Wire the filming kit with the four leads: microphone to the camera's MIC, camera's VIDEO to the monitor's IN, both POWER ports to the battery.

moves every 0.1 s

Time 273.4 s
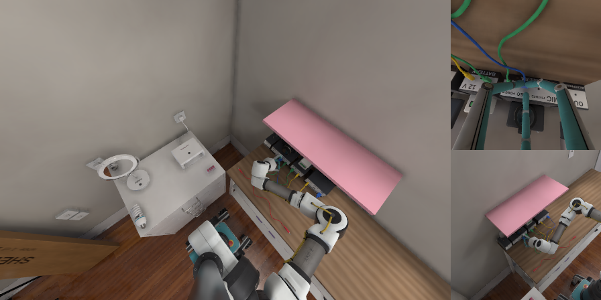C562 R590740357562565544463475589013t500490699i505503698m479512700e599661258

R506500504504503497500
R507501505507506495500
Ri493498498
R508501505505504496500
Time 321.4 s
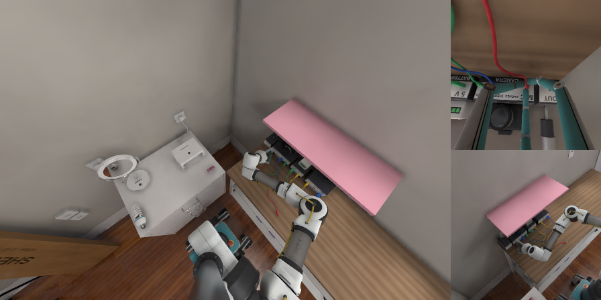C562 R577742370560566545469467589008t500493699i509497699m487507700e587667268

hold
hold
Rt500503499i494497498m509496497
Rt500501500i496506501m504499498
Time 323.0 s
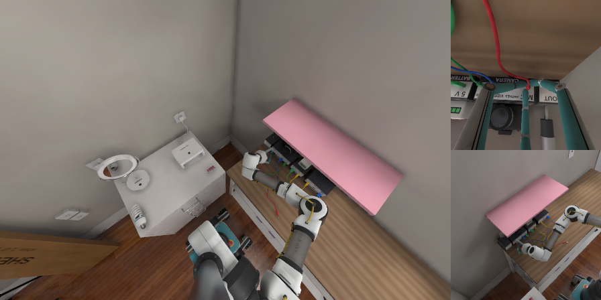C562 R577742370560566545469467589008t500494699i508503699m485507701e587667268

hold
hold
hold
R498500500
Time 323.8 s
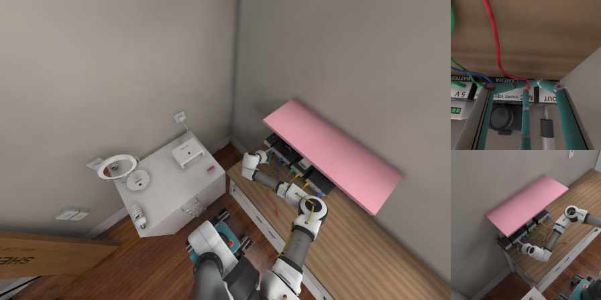C562 R577742370560566545469467589008t500493699i506503700m485509700e587667268

hold
Ri499500500m496502500
Ri499501500m497501501
Rm499500501
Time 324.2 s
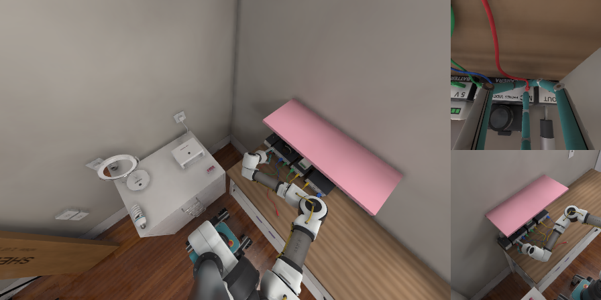C562 R577742370560566545469467589014t500491699i507502700m480512700e587667268

Ri498502499
hold
Ri498502499
hold
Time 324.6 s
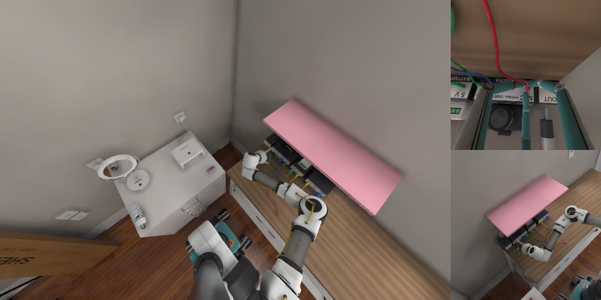C562 R577742370560566545469467589013t500491699i506503699m480512701e587667268

Ri498500500
Ri499499501
hold
Ri500498501
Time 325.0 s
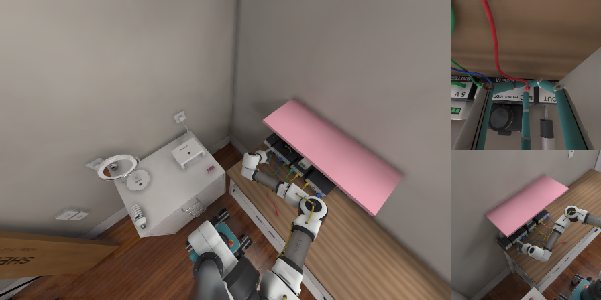C562 R577742370560566545469467589013t500491699i506502700m480512701e587667268

hold
Ri500499499
R499498500i500501498
Ri501503499
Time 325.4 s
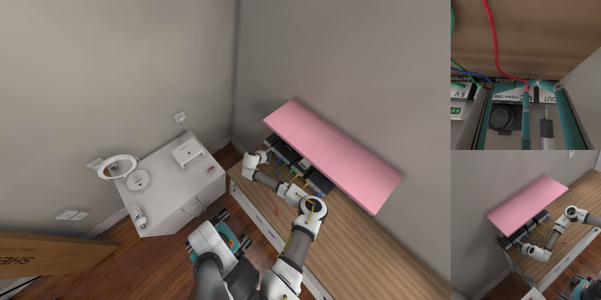C562 R577742370560566545469467589013t500491699i507501700m480512701e587667268

Ri500503499
R499499500i499503500
Ri498502500
Ri497500500
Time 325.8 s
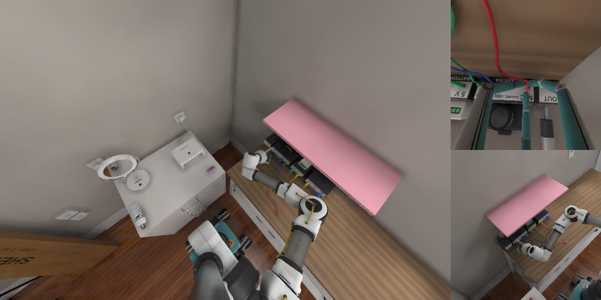C562 R577742370560566545469467589015t500491699i507504699m480512701e587667268

Ri496498500
Ri496497501
R498499501i497496501
R497499502i498497500
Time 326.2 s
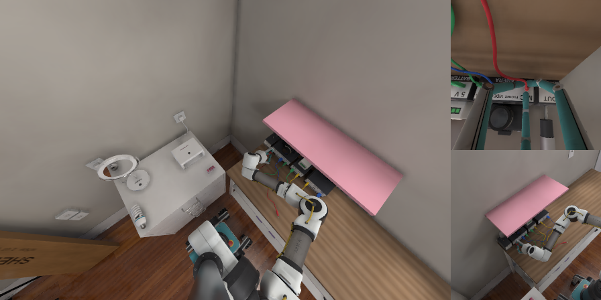C562 R577742370560566545469467589013t500491699i506502701m480512701e587667268

R496499503i499498498
Ri502502499
Ri502503499
Rm499500499
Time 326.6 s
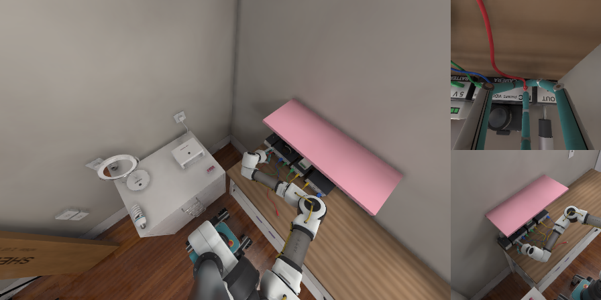C562 R576742371560566545469467589014t500491700i507502700m480512701e586667269

hold
hold
hold
Rm505497500
hold
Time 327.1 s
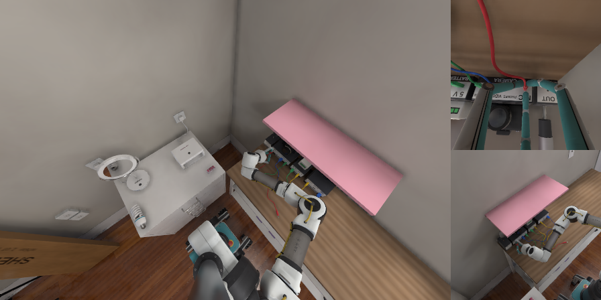C562 R576742371560566545469467589014t500491700i507503700m480511700e586667269

Rm505497500
Rm506497500
hold
hold
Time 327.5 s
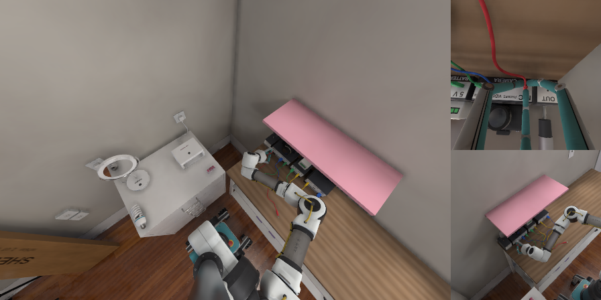C562 R576742371560566545469467589010t500491700i508504700m486508700e586667269

Rt500501500i499500500m505497499
Ri498500500m507496498
Rt500502500i496500500m508496498
Rt500503499i495500498m508496497
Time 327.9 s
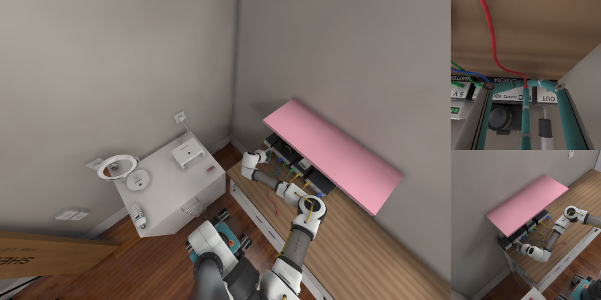C562 R576742371560566545469467589008t500490700i508505701m489506700e586667269

Rt500504499i494499498
Rt500505498i494498497m505498497
Ri494496497m503498498
Ri495495497m501499499
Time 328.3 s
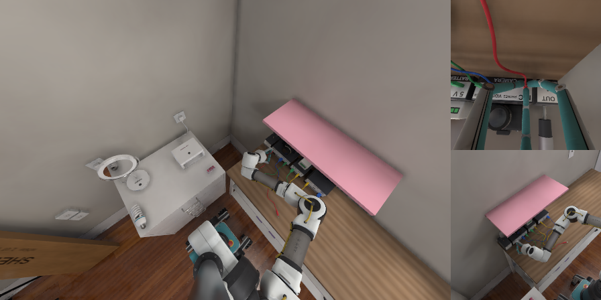C562 R576742371560566545469467589007t500491700i507506700m490506698e586667269

hold
R500499500501501501500
R501498500502502501500
R503498501503503502500
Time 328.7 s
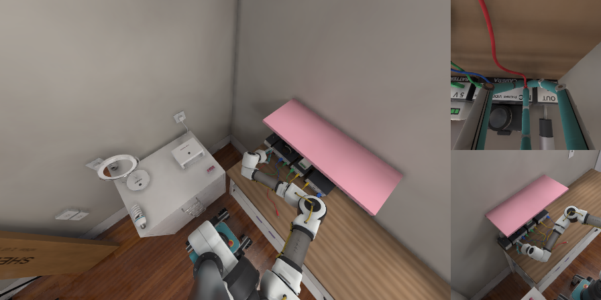C562 R577742371560566545471465589007t500491700i507505699m490506698e586667269

R504498501504504503500
R504498502t500501500i500497501m498501502
Ri500497501m499500502
R502499501t500501500i499496501m498500502
